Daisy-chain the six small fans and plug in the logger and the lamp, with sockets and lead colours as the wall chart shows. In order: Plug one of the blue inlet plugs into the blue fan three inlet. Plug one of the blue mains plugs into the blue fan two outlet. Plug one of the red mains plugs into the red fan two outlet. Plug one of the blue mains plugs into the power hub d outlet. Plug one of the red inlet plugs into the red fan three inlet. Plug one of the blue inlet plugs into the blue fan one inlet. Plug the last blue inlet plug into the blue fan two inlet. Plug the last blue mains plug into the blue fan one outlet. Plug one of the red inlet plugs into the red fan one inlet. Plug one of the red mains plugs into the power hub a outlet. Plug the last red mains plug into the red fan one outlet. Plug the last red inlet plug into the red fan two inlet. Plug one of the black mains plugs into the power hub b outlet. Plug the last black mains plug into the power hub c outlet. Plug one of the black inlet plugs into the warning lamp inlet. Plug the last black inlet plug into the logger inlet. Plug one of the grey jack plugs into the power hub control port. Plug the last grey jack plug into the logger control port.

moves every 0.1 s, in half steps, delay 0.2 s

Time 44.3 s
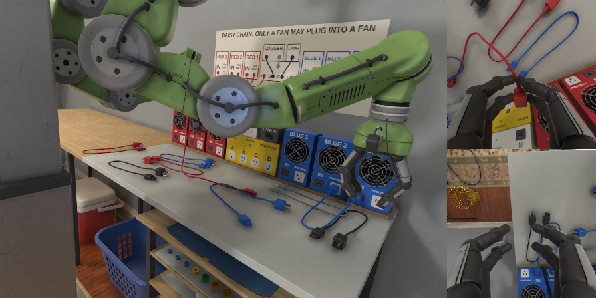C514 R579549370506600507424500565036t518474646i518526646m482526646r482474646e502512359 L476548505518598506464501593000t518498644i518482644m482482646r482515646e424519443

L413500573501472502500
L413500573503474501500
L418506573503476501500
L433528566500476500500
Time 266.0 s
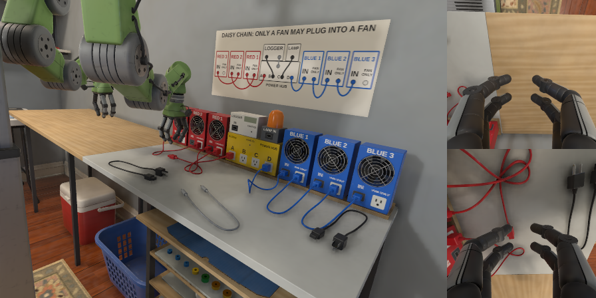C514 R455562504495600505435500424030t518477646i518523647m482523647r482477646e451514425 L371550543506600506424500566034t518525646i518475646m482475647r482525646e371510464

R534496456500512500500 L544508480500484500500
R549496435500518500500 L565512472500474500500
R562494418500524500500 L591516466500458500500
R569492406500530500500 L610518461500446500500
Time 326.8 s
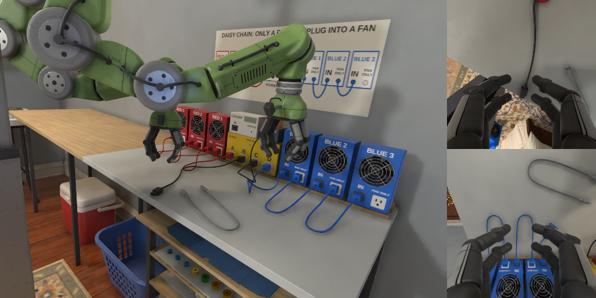C514 R542545404506600507424500565034t519475646i518525646m482525646r482475646e467510384 L460565439498600494597501478034t518525647i518475647m482475647r482525646e385516445

R500516465 L505536490499506498500
R497508483 L498522501
R497502495500502500500
hold
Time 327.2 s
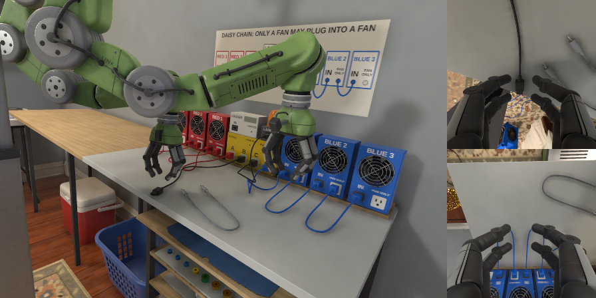C514 R543549393506600507424500565034t519475646i518525646m482525646r482475646e466511382 L462574433497600494594501466034t518525647i518475647m482475647r482525646e387519444

R497502499
R497502499 L499504498
hold
hold
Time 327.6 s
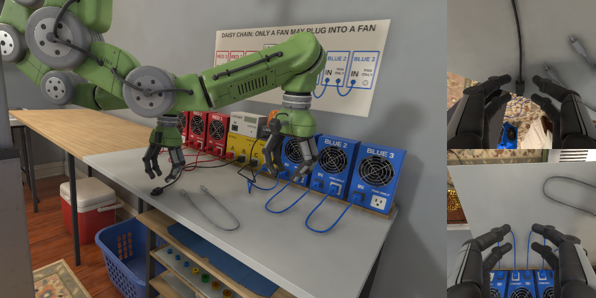C514 R543549392505600507425499566034t519475646i518525646m482525646r482475646e466511382 L462574433497600494594500466034t518525647i518475647m482475647r482525646e387519444

hold
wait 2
L497502502
R497500502e496480500 Le496486500
L497502502
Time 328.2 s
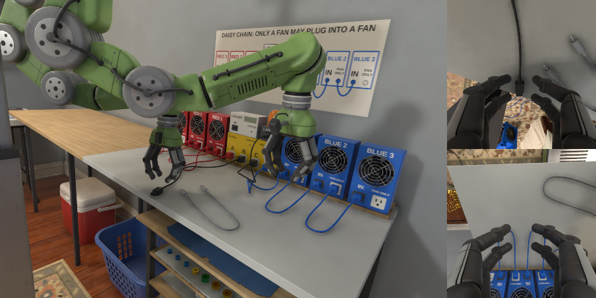C514 R543549392505600507425499566034t519475646i518525646m482525646r482475646e466511382 L462574433497600494594500466034t518525647i518475647m482475647r482525646e387519444

R496500500
hold
hold
L496510500
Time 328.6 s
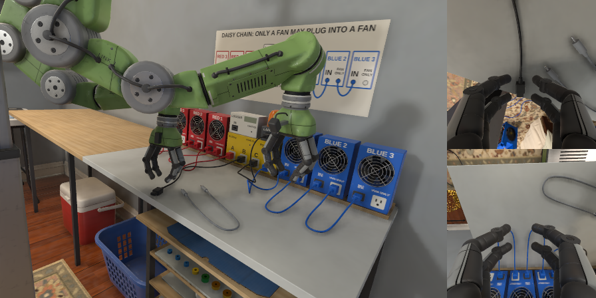C514 R543549393505600507425499566034t519475646i518525646m482525646r482475646e465509382 L462574434497600494594500466034t518525647i518475647m482475647r482525646e387518444

L494522501500502500500
L494534501
L497540502499502498500
L496536500
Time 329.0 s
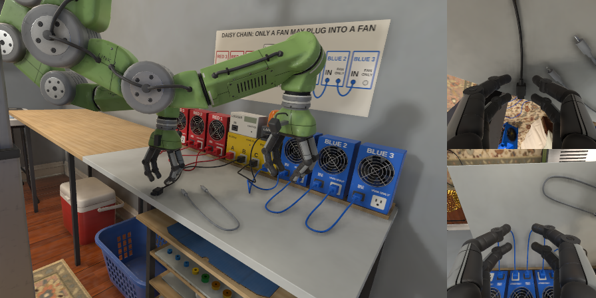C514 R543549392505600507425499566034t519475646i518525646m482525646r482475646e465509382 L461578434497600494594501465034t518525647i518475647m482475647r482525646e386519444

L496526500
L497516499
L498510501
hold
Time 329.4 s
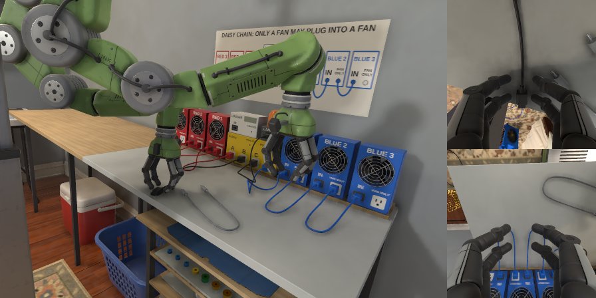C514 R543549393505600507425499566034t519475646i518525646m482525646r482475646e465509382 L461584434497600493594500465034t518525647i518475646m482475647r482525646e385521444

hold
hold
Lt500495500i500504500m500505500r500495500
hold
Lt500495500m500505500
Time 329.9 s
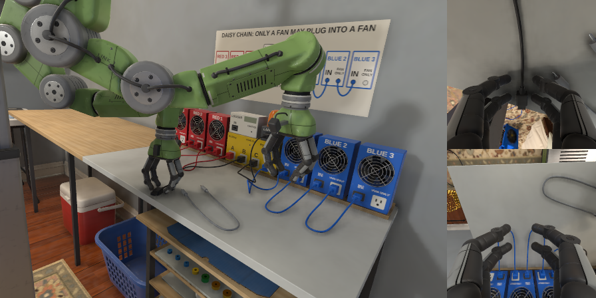C514 R543549392505600507425499566034t519475646i518525646m482525646r482475646e465509382 L461584434498600494594500465033t518524647i518475646m482476647r482525646e386521444

Lt500495500i500504500m500505500r500495500
L497504499t500495500i500504500m500505500r500496500
Lt500495500i500504500m500505500r500495500
Lt500495500i500504500m500505500r500495500
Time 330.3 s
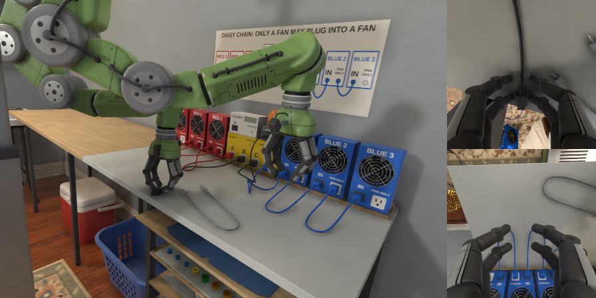C514 R543549392505600507425499566034t519475646i518525646m482525646r482475646e465509382 L461584434498600493594500465022t518518647i518479646m482482647r482519646e386521444

Lt500495500i500504501m500500499r500501500
Lt500495500i500504501r500501500
Lt500495500i500504500m500500499
Lt500495500i500505500
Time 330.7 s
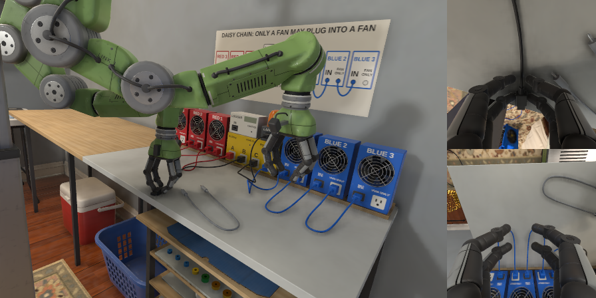C514 R543549392505600507425499566034t519475646i518525646m482525646r482475646e465509382 L461584434498600493594500465012t518512647i518483647m482482647r482519647e385521444

Lt500495500i500505500m500499501
Lt500495500i500505500
Lt500495500i500505500
Lt500494500i500506500
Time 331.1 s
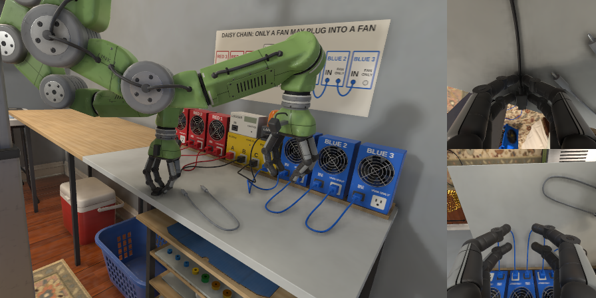C514 R543549392505600507425499566034t519475646i518525646m482525646r482475646e465509382 L461583434498600494594500465003t518507647i518488647m482481647r482519647e386521444

Lt500494499
Lt500497499i500505499
Lt500485492i500519491m500518493r500482493
Lt500475485i500534480m500533483r500467484
Lt500467477i500544468m500542473r500458474
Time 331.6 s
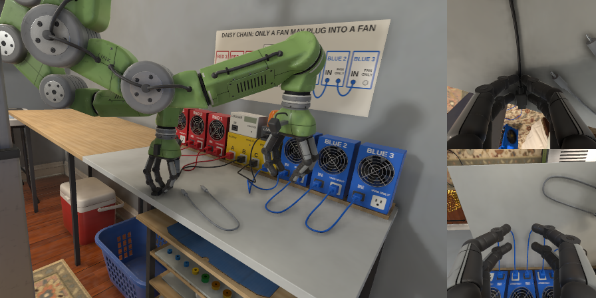C514 R543549392505600507425499566034t519475646i518525646m482525646r482475646e465509382 L461583434498600494594499465002t518506648i518488648m482481647r482519647e386521444

L496502500i500543469m500541474r500460475
L496492500t500468478
L496472500500496500500m500540475
L496452500500490500500
